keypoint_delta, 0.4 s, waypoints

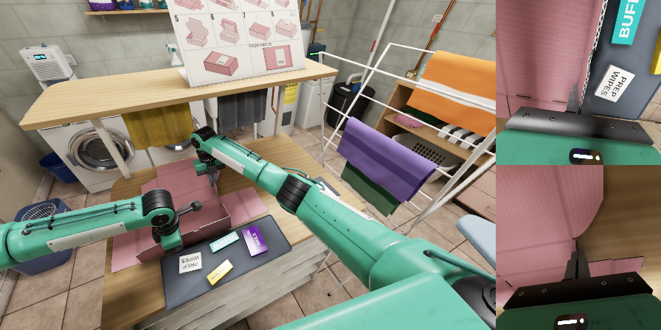R -141 596 541, 6 99 -12, 91 0 42, 2. L -223 612 286, 0 100 0, 42 0 -91, 3. Base. Camera 636, 0 67 74, 100 0 0

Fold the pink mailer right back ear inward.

R519489462477501558469501555 L499500500501500503504501495 B500500500
